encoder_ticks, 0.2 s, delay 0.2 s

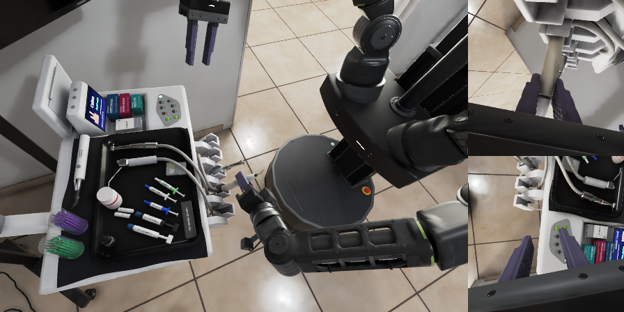R joints 30 24 31 80 -16 64 -102, 612 -267 954, 28 27 -92, 93 15 33, 40. L joints 21 61 22 73 20 62 12, 584 24 757, -11 -84 -53, 54 -50 68, 20. Torso joints 437. Camera 767 231 1364, -27 -41 -87, -91 40 10
2384,2316,2399,2954,1865,2775,892,40,2284,2741,2293,2878,2274,2758,2180,20,437

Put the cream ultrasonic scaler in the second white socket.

2384,2316,2399,2953,1865,2775,892,40,2276,2766,2289,2844,2270,2775,2183,7,437
